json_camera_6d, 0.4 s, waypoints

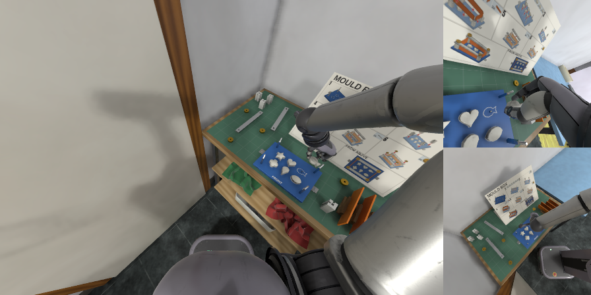R 331 34 531, 0 59 81, 99 12 -9, 8, tips 13 24 105, 13 53 105, 6 38 53, -8 36 47. Base. Head 0 54. Camera 1349, 0 -58 -81
{"arm": {"position": [0.331, 0.034, 0.531], "rotation": [0.148, -0.801, 0.580, 0.989, 0.120, -0.085], "gripper": 0.008, "thumb": [0.013, 0.024, 0.105], "index": [0.013, 0.053, 0.105], "middle": [0.006, 0.038, 0.053], "ring": [-0.008, 0.036, 0.047]}, "base": [0.000, 0.000, 0.000], "head": [-0.001, 0.949]}

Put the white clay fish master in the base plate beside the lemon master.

{"arm": {"position": [0.329, 0.064, 0.570], "rotation": [0.156, -0.800, 0.579, 0.988, 0.128, -0.089], "gripper": 0.000, "thumb": [0.013, 0.032, 0.103], "index": [0.013, 0.045, 0.103], "middle": [0.006, 0.038, 0.053], "ring": [-0.008, 0.036, 0.047]}, "base": [0.000, 0.000, 0.000], "head": [-0.001, 0.949]}
